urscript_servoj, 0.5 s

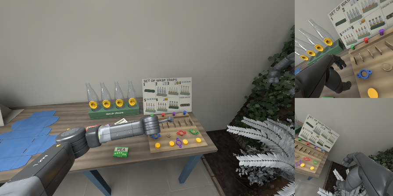R joints 126 79 -79 102 89 -100 26, 378 -441 481, 0 0 -100, 100 -8 0, 52, tips 15 13 124, 24 80 125, 7 80 125, -10 40 66, -21 39 59. L joints 63 14 -80 99 23 -99 95, 478 -7 111, 7 -4 -100, -95 -31 -5, 48, tips 15 -15 124, 24 -78 125, 6 -78 125, -10 -41 66, -22 -39 60. Torso joints 357. Base. Head 0 36. Camera 82 -3 644, 81 0 -59, 0 -100 0
servoj([2.2015, 1.3836, -1.3859, 1.7780, 1.5524, -1.7523, 0.4550]) # right
rq_move(117) # right
set_thumb([0.015, 0.013, 0.124]) # right
set_index([0.024, 0.080, 0.125]) # right
set_middle([0.007, 0.080, 0.125]) # right
set_ring([-0.010, 0.040, 0.066]) # right
set_little([-0.021, 0.039, 0.059]) # right
servoj([1.0988, 0.2375, -1.3985, 1.7358, 0.4099, -1.7233, 1.6632]) # left
rq_move(128) # left
set_thumb([0.015, -0.015, 0.124]) # left
set_index([0.024, -0.078, 0.125]) # left
set_middle([0.006, -0.078, 0.125]) # left
set_ring([-0.010, -0.041, 0.066]) # left
set_little([-0.022, -0.039, 0.060]) # left
set_torso([0.357])
set_base([0.000, 0.000, 0.0000])
set_head([0.0016, 0.6270])

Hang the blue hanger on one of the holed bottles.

servoj([2.2014, 1.3826, -1.3859, 1.7799, 1.5529, -1.7529, 0.4580]) # right
rq_move(118) # right
servoj([1.0817, 0.1093, -1.4630, 1.4852, 0.4327, -1.5204, 1.4913]) # left
set_thumb([0.015, -0.016, 0.124]) # left
set_middle([0.007, -0.078, 0.125]) # left
set_little([-0.021, -0.039, 0.059]) # left
set_base([0.000, 0.000, -0.0005])
set_head([0.0039, 0.6286])
